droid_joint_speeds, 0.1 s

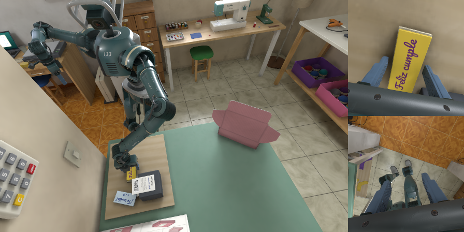R joints 118 59 -99 128 -69 93 -102, 332 -213 1139, 0 0 -100, -17 -99 0, 60. L joints 81 65 -116 93 83 -56 -99, 419 389 834, 1 0 -100, -75 66 -1, 67. Torso joints 467. Base. Camera 492 856 1727, -45 -45 -78, -63 77 -8

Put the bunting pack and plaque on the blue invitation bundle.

[0.00, 0.00, 0.00, 0.00, 0.00, 0.00, 0.00, 0.46, -0.14, -0.08, -0.01, -0.11, -0.03, 0.14, 0.00, 0.39, 0.000, 0.000, 0.000, 0.00]
